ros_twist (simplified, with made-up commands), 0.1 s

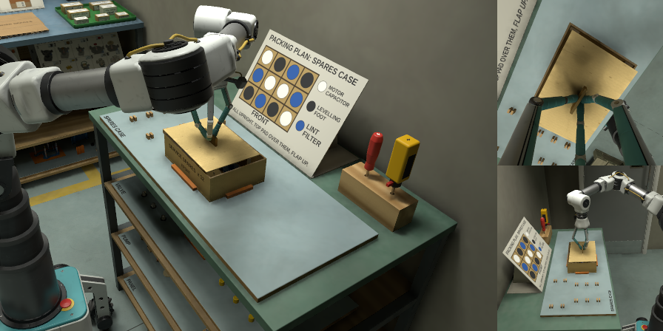R 517 -138 120, 0 0 -100, -99 -16 0, 1, tips 0 -10 199, 3 3 199, -4 4 198. Base. Camera 111 -1102 764, 39 72 -57, 90 -44 7

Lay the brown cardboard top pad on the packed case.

twist: {linear: {x: 0.019, y: -0.014, z: -0.012}, angular: {x: 0.00, y: 0.00, z: 0.00}}
gripper: {position: 0.023}
thumb: {thumb_x: 0.000, thumb_y: 0.000, thumb_z: 0.000}
index: {index_x: 0.000, index_y: 0.000, index_z: 0.000}
middle: {middle_x: 0.000, middle_y: 0.000, middle_z: 0.000}
cmd_vel: {linear: {x: 0.000, y: 0.000}, angular: {z: 0.00}}
